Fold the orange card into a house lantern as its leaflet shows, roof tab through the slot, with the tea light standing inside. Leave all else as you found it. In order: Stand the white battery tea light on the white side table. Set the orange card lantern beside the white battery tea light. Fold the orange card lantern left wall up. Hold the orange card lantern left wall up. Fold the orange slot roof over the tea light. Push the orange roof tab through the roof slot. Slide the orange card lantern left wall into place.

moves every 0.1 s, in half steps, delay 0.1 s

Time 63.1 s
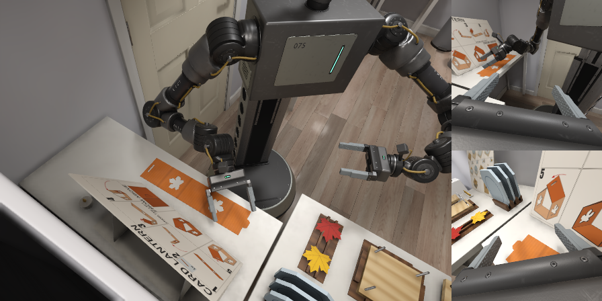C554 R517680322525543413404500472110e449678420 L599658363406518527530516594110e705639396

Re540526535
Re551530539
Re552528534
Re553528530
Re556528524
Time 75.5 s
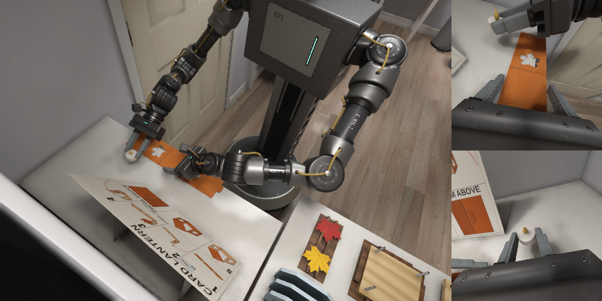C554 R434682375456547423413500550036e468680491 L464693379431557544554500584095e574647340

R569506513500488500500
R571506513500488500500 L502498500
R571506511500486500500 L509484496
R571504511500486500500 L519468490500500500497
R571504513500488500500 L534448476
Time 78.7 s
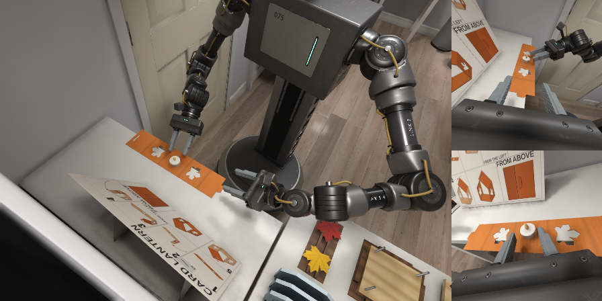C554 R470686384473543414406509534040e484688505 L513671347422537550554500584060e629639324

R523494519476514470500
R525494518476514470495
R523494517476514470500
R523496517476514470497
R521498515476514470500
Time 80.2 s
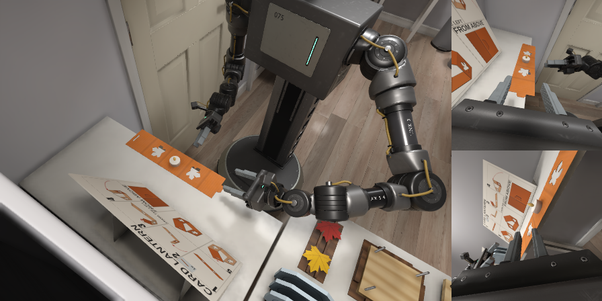C554 R485687391461510409458586528022e525694515 L513671347422537550554500584060e629639324

R516520491476514470500
R516520491478514471500
R517520489478514471500
R513520486478514471500
R508520481477514473500
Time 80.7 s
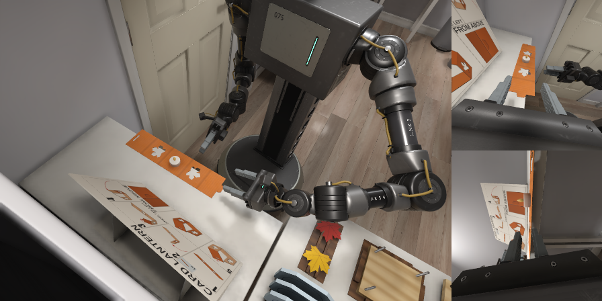C554 R490692389452503412484598512022e538693511 L513671347422537550554500584060e629639324

R494514468484510480500
R480508457490506488500
R473502453
R472500457
R475500462
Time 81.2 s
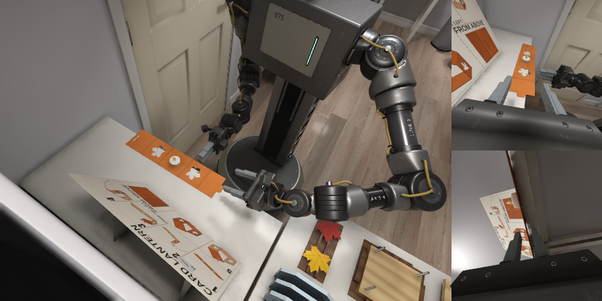C554 R487695379445500416500600500022e541693497 L513671347422537550554500584060e629639324

R480500469
R488500481
hold
hold
R500498500500500500478
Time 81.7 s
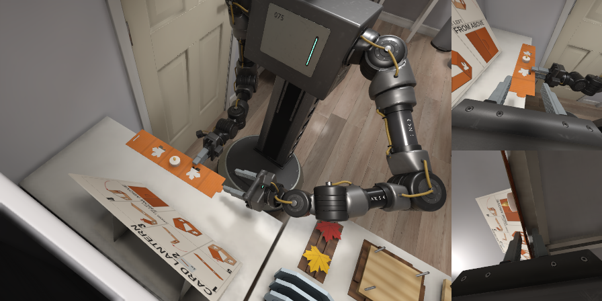C554 R483695374445500416500600500022e538694493 L513671347422537550554500584060e629639324

hold
hold
hold
hold
hold
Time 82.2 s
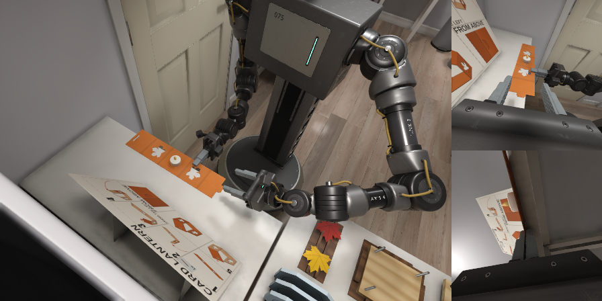C554 R483695374445500416500600500001e538694493 L513671347422537550554500584060e629639324

R500500500495500493500
R500498502491500484500
R500496502485500474500e493502503
R500496502482500470500
R500496500478500467500
R498494502479500465500
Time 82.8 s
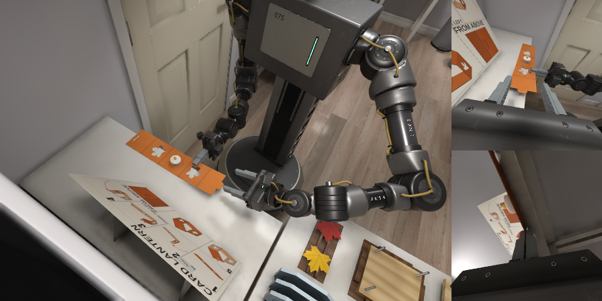C554 R483694374445500416517598488001e539694493 L513671347422537550554500584060e629639324

R498494502479500465500e493500503
R498496502479500465500
R498496502479500465500
R496496501479500465500
R496496501479500465500
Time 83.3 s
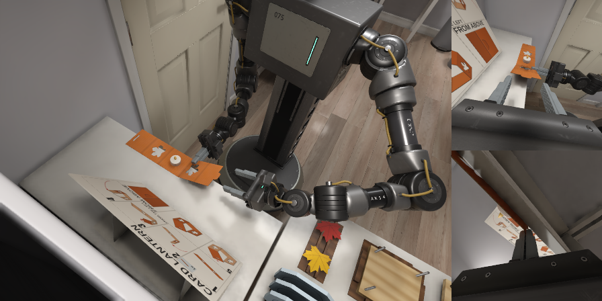C554 R483692374445500416545584471001e539694493 L513671347422537550554500584060e629639324

R495496503477500464500e502500502
R495496503477500464500e487504505
R495498503479500465500
R495498503479500465500e495500503
R495498503479500465500 L498500502
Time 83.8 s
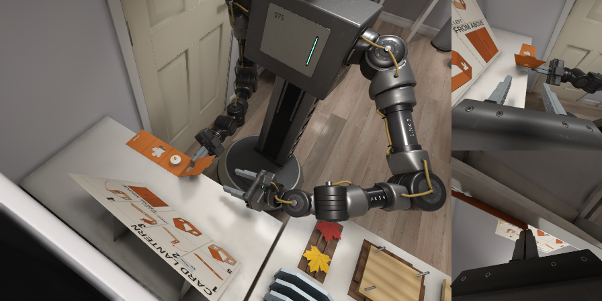C554 R482691375446499416565563457001e538694493 L513671347422537550554500584060e629639324

R495498503479500465500 L484498509
R495500503479500465500 L467494520
R493500505479500465500 L451488530
R493500505479500465500e499502504 L441486539502500502500
R493502505479500465500e487504505 L434486543
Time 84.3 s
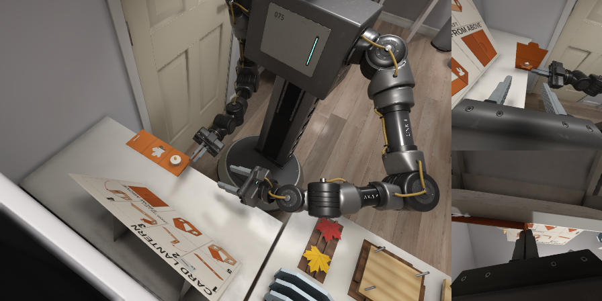C554 R480690376446499416580528448001e539694494 L506669352422537550554500584060e621641325

R493502505480500467500 L432488543
R495502503483500472500 L432486543500500502500
R495502503488500479500 L434486541
R498502502494500489500 L434486541502500502500
L436486540
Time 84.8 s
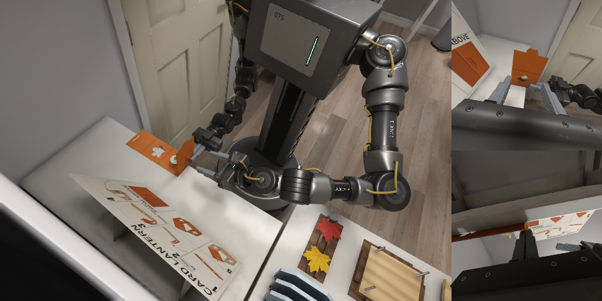C554 R479690377446499416584501446001e538694494 L489666363421535551554500584060e605643327

L441488539500500500500
L448492534498500498500
L455498527495500493500
L460500524494500491500
L465506521491498486500
